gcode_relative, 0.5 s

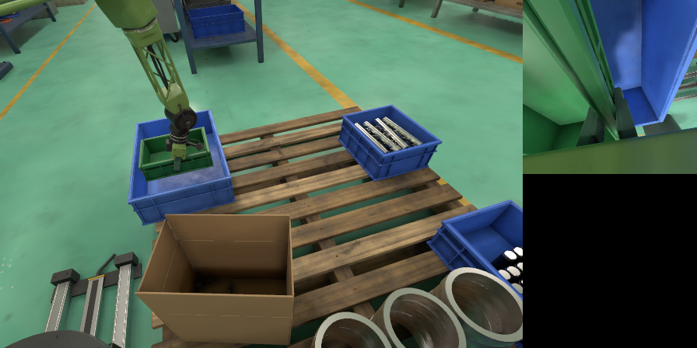R 796 249 283, -24 22 -94, -70 -71 2, 15. Camera 310 -453 977, 61 38 -70, 48 -88 -5

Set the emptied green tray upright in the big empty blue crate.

G91 G1 X0.1 Y-0.7 Z-91.6 A0.0 B-0.2 C0.0 S0.2
